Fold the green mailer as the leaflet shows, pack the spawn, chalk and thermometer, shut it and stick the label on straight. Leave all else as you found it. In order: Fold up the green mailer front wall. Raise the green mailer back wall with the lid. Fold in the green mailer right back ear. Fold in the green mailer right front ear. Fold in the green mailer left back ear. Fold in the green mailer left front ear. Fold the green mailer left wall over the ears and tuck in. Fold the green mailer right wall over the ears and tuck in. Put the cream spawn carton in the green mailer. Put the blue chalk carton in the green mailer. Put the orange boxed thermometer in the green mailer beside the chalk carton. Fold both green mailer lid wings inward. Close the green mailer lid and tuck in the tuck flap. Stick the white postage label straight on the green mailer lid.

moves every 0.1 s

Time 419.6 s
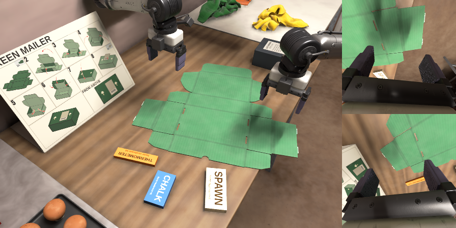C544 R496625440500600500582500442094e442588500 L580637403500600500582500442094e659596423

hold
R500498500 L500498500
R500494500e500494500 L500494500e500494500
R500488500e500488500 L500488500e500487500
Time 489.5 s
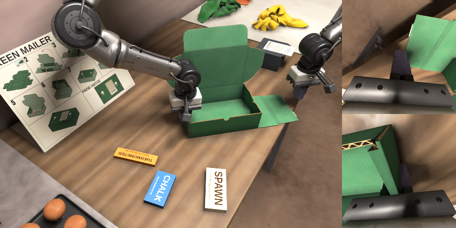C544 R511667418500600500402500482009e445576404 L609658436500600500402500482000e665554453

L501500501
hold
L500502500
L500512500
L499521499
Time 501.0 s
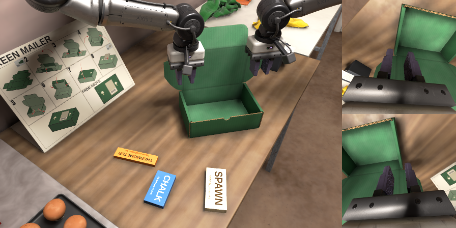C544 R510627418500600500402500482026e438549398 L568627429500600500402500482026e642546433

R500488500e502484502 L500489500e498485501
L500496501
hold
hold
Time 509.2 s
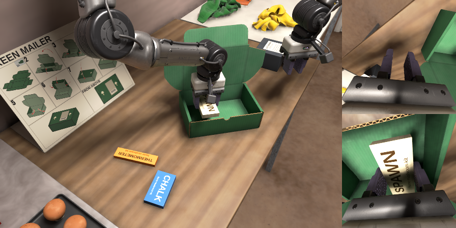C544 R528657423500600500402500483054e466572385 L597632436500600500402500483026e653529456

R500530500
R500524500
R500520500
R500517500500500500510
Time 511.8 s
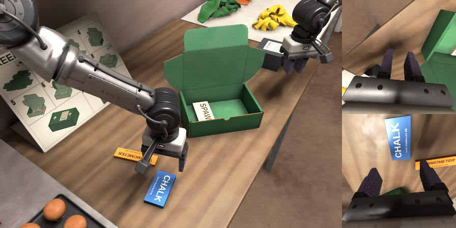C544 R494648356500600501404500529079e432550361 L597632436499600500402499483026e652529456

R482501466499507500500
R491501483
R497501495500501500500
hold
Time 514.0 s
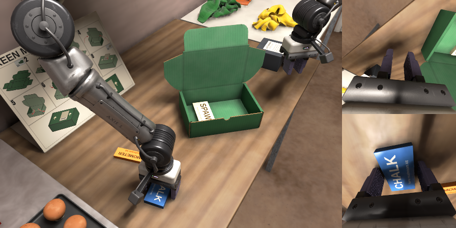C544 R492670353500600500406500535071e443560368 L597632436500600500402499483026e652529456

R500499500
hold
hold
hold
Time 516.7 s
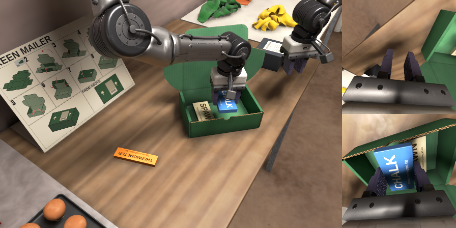C544 R544646419500600500401500490054e478569382 L597632436500600500402500483026e653529456

R524499531500493500500
R512499515500496499500
hold
hold
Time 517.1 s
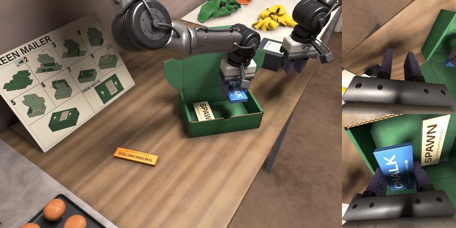C544 R551645427500600500401500483054e485570388 L597632436500600500402500483026e653529456

R500500500
R500502501
R500512500
R500523500
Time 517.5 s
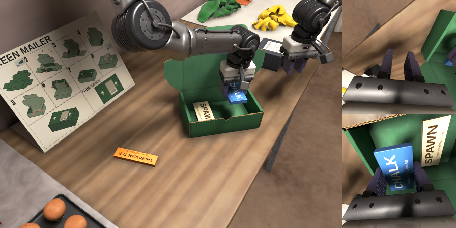C544 R550648427500600500401500483054e485570389 L597632436500600500402499483026e653529456

R500531500
R500534500
R500530500
R499524500
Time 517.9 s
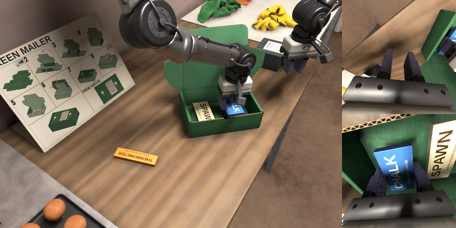C544 R551662427500600500401500483054e488572397 L597632436500600500402500483026e653529456

R500519500
R500517500500500500510
R500510500500500500508
hold
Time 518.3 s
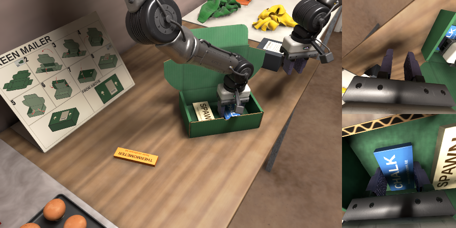C544 R550669427500600500401500483056e491573402 L597632436500600500402500483026e653529456

hold
hold
hold
R500483500
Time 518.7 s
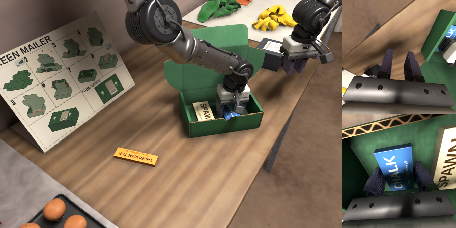C544 R550668427500600500401500483062e491573402 L597632436500600500402500483026e653529456

R500466500
R498452498500499500500
R492448495500497501495e485490464
R472463482500488501500
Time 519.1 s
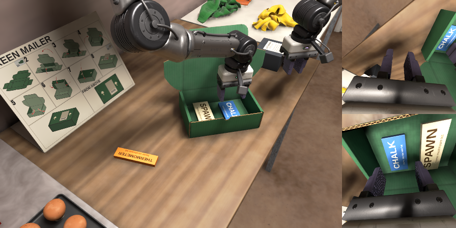C544 R549650426500600500402500481062e484570389 L597632436499600500402499483026e653529456

R452485467500479500500
R440499460500475500500
R438503459500473501500
R439503460500473501500
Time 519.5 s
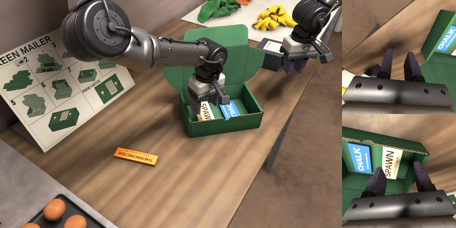C544 R522647408500600500418500443057e466562369 L597632436499600500402499483026e653529456

R439503460500474500500
R439504460501474500500
R440504460501474501500e453474480
R442504460500474501500e446479491
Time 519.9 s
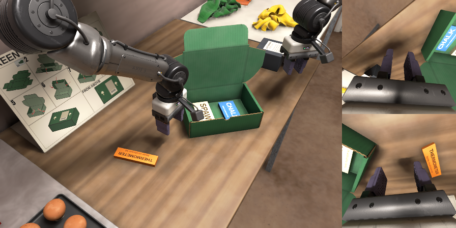C544 R496648391500600500446500416057e447550357 L597632436500600500402499483026e652529456

R444504464500475500500e447480497
R455502470500480500500e462481497
R467502477500485500500e475486498
R483501488500492500500e486493500
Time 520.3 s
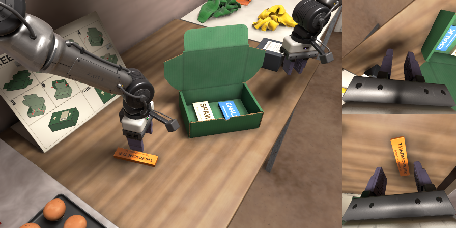C544 R478649379500600500471500404057e429543355 L597632436500600500402499483026e653529456

hold
hold
hold
R495514502
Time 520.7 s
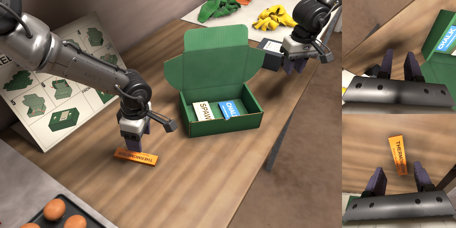C544 R477650379500600500472500404057e428542356 L597632436500600500402499483026e653529456

R490528504500500500492
R490535506
R492535504500501500500
R495531501
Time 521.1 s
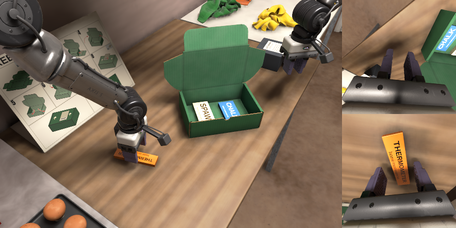C544 R473665380500600501471500404054e431550361 L597632436500600500402500483026e653529456

R498524500
R500513500
hold
hold
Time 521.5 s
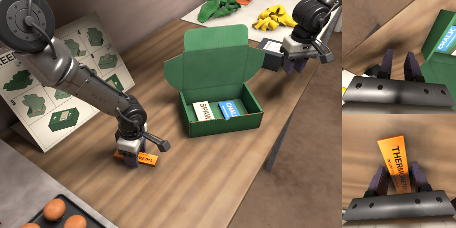C544 R473670380500600500471500404049e435554363 L597632436500600500402499483026e653529456

R500499500499500500481
hold
R500500500
hold
R500500499500500500495
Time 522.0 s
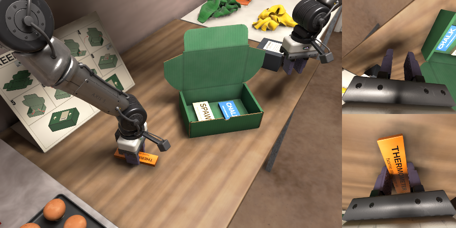C544 R473670380500600500471500404033e434554364 L597632436500600500402499483026e653529456

R500500500
hold
hold
R503486502
R507470504
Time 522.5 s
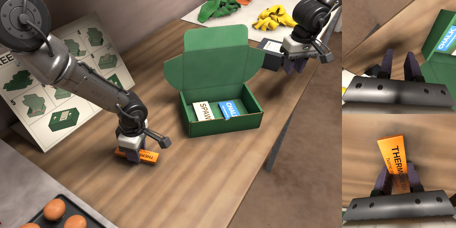C544 R474665381500600499471499404033e433552363 L597632436500600500402500483026e653529456

R515457508500501500500
R525451515501503500500
R538459523501509500500
R549473530500517500500
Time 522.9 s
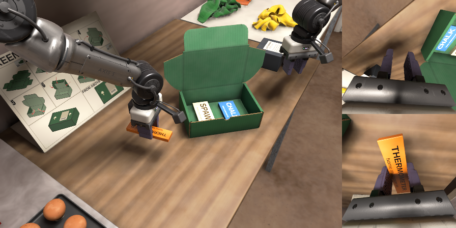C544 R484648387500600500465500406033e431547358 L597632436499600500402499483026e653529456

R557487535500523500500
R559496537500526500500
R560500537500528500500
R560501537500528500500
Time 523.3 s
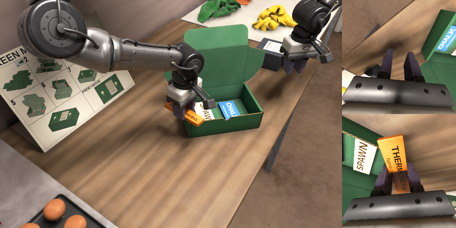C544 R513645404500600500428500430033e447560367 L597632436500600500402500483026e653529456

R561500537500527500500
R560500536499527500500
R558500535499527500500
R554500533500525499500
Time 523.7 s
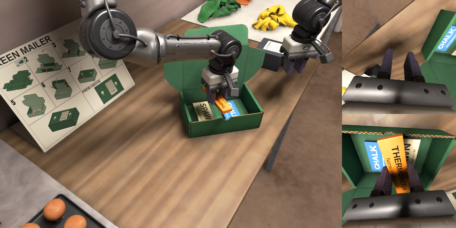C544 R539645420499600500406499465033e467572385 L597632436500600500402500483026e653529456

R544500527500521499500
R532500519500515500500
R516500510500508500500
R505499503
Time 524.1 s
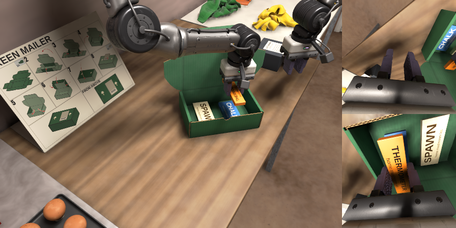C544 R550646427499600500401499483033e479574396 L597632436500600500402500483026e653529456

hold
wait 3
R500500499
R500500499
hold
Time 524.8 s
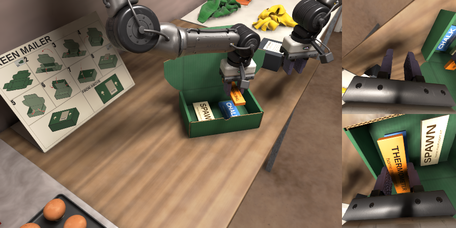C544 R550645427500600500401500483033e479574396 L597632436500600500402499483026e653529456

hold
R500516500
R500531500
R500534500
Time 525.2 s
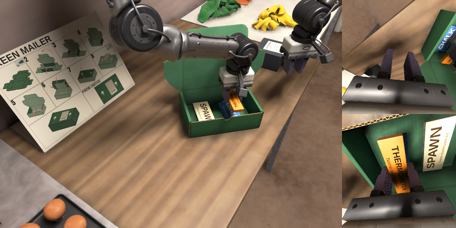C544 R550654427499600500401499483033e481575399 L597632436500600500402500483026e653529456

R500531500
R500527500
R499522500500500499510
R500512499500500500509
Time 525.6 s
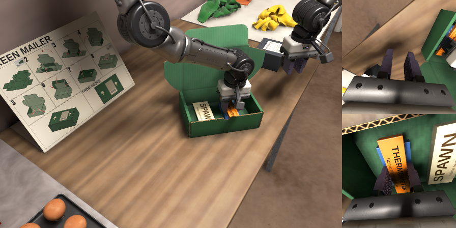C544 R550665427500600500401500483033e484575404 L597632436500600500402500483026e653529456

hold
hold
hold
hold
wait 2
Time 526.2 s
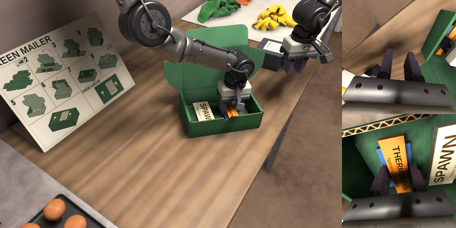C544 R550665427500600500401500483042e485575405 L597632436500600500402499483026e653529456

R500486500 L500493503501490504518
R500470500 L499486505502480508500
R499457500 L500483506503476509500
R496448499500500500460 L499482506502475510500
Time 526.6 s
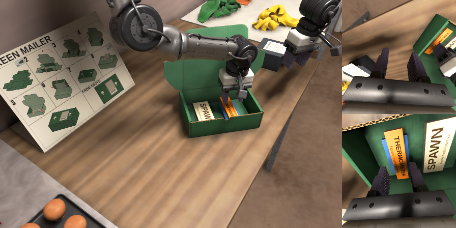C544 R550651427500600500401500483042e480575399 L597626438488599501411490455044e655525462

R486443498500500500460 L498482506502474511500
R477443496500500500460 L497483506503475511500
R472443495500500500460 L495485506504475510500
R472442495 L494487508504475510500
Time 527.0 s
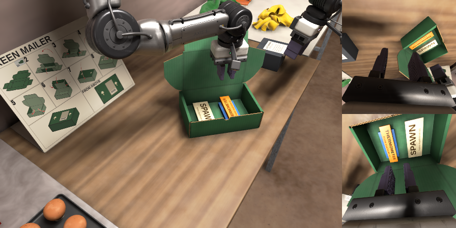C544 R540625425501600500401501483017e469573389 L595619441473596498438481424044e658518472

R475441498500500501500 L492491509505475511500
R478440500 L489493511506476511500
R480441504 L486496511507476511500
R482446510e509491485 L484499513508476512500
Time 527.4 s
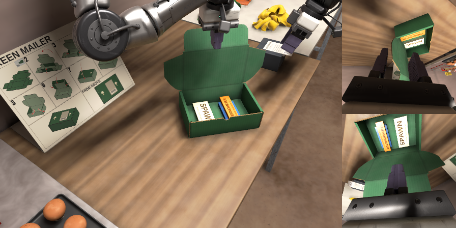C544 R531600426501600500401501483000e464571383 L590616446458591494473482405044e658516479

R485466524e523489484 L483500513508477512500
R489486535e531491491 L483500513508477511500
R492498538e532494498 L484501514508478511500
R494501531e528495500 L486500512506481510500
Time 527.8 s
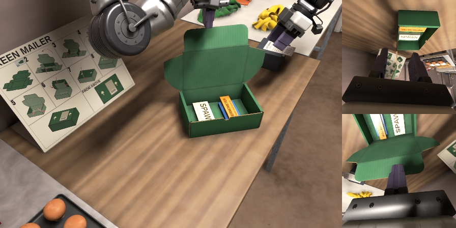C544 R526594440500600500401500483000e475567378 L582616451446583488509492401044e656518483

R497501517e517497500 L492500505504489506500
Re506498500 L497500502
hold
hold
hold
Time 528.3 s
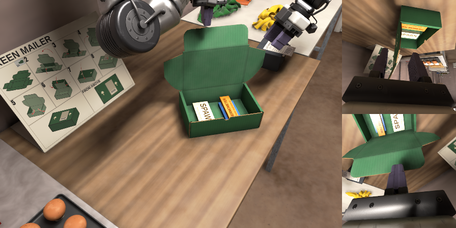C544 R526594443500600500401500483000e479566378 L581616452444582487516495401044e656518484

hold
hold
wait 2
R499503502e503499499 L494509498500499500486
R499505504e506497498 L487519496501499500500
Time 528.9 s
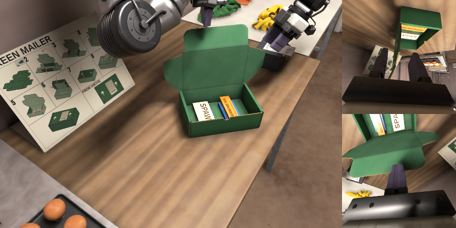C544 R526595444500600500402500483000e480566378 L579619452444582487516495401044e655520484

R498505504e507496497 L483523495502499501500
R499505504e506496497 L486520495502499500500
R500505504 L492512497501499500460
R500505505 L497504499500500500467
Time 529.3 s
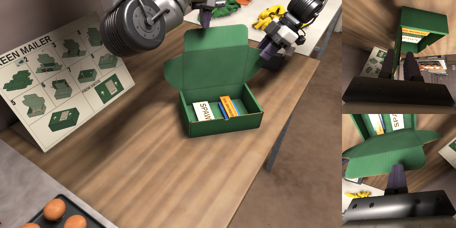C544 R525597445500600500401500483000e482565377 L574626450444582488518497402019e652530481

R499505505
R499505504
hold
R500501501
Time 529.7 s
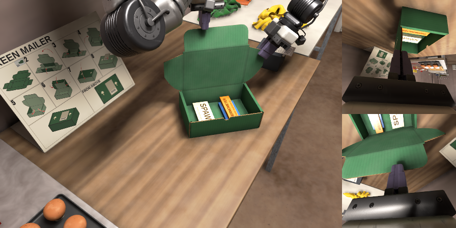C544 R525598447500600500401500483000e482566379 L574626450444582488517497402002e652530481

hold
hold
R501504499
R501508497
R501505494
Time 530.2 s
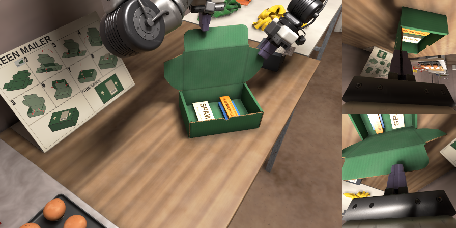C544 R525600447500600501402500483000e482566379 L574626450444582488517497402002e652530481

R501502490 L500500501500500500500
R502502487 L500500501
R502503487
R502504487
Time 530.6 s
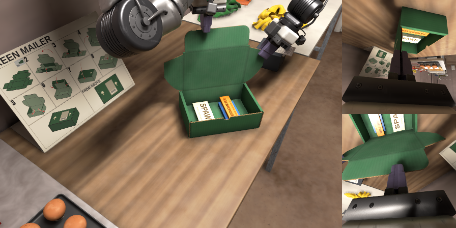C544 R526599443500600501402500483000e481564375 L574626450444582488518498402002e652530481

R502505488
R502506488
R502508488
R502509488
